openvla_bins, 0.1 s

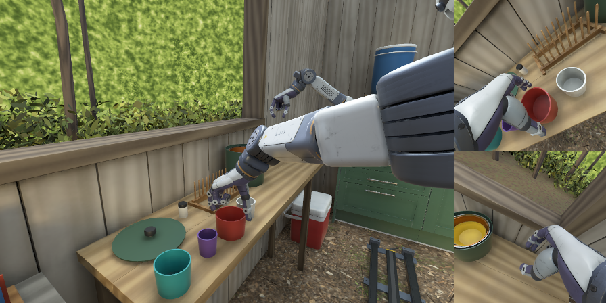R 259 -184 1081, -15 99 2, -82 -14 55, 38, tips 15 21 125, 24 73 126, 6 73 125, -10 41 66, -21 39 60. L 10 160 585, 1 97 24, 83 13 -55, 93, tips 15 7 124, 23 -101 126, 6 -101 125, -10 -40 66, -21 -39 60. Base. Camera 362, 0 -97 -24

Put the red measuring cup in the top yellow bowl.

128 128 128 128 128 128 100 128 128 128 128 128 128 128 128 128 128 128 128 128 128 128 127 131 128 128 128 128 224 128 128 128 128 128 128 128 129 128 128 128 128 128 128 128 128 128 128
